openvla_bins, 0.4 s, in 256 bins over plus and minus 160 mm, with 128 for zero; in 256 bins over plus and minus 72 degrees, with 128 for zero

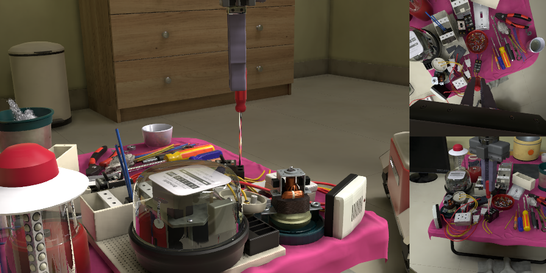R 52 -87 788, 4 96 28, -1 -28 96, 15. Camera 307, -3 -96 -27

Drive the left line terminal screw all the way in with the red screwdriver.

131 126 137 120 142 134 12
